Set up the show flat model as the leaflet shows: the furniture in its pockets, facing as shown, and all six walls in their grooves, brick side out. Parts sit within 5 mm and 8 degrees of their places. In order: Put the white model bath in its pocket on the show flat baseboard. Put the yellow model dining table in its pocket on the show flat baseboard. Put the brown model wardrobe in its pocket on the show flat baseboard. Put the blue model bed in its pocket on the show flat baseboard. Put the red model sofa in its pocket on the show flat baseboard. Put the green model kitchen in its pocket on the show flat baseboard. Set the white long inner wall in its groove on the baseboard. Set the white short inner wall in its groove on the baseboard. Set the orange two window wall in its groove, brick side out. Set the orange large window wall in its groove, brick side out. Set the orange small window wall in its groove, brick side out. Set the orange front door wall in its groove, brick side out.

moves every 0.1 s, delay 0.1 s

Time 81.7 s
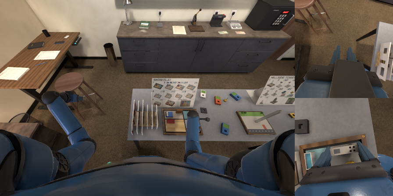C557 R610727329549587500499501400079e558652257 L374664359500584554600500500024e422645271 E500556

R500501500
hold
hold
R500501500500501500511
hold
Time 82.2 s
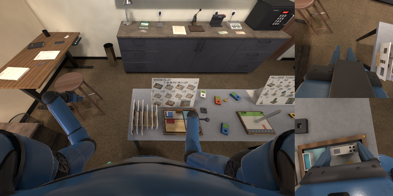C557 R610728329549587500499500400079e558651258 L374664359500584554600500500024e422645271 E500556

R500501500501500500500
hold
hold
hold
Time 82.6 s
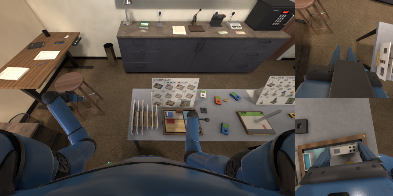C557 R610728329549587500499501400090e558651257 L374664359500584554600500500024e422645271 E500556

R500493500
R500481500
R496469500499499501500
R490458501499497501500
